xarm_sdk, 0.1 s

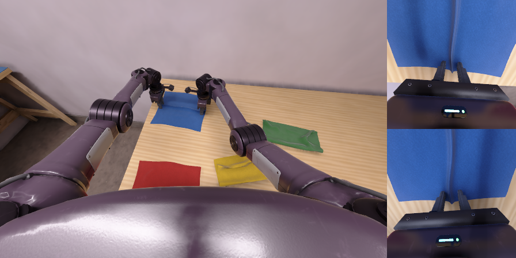R 641 -52 814, 0 0 -100, 99 -17 0, 31. L 688 205 814, 0 0 -100, -99 17 0, 28. Base. Head 0 58. Camera 125 1 1433, 52 0 -85, 0 -100 0
right.set_servo_cartesian([640.5, -52.4, 813.7, -180.0, 0.1, 80.5])
right.set_gripper_position(237)
left.set_servo_cartesian([688.5, 205.4, 813.7, -179.9, 0.2, -99.8])
left.set_gripper_position(215)
base.move(0.0, 0.0, 0.0)
head.move(0.0, 58.1)

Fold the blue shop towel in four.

right.set_servo_cartesian([638.5, -52.8, 811.5, -179.9, 0.1, 80.0])
right.set_gripper_position(159)
left.set_servo_cartesian([686.4, 206.0, 810.5, -180.0, 0.2, -99.8])
left.set_gripper_position(153)
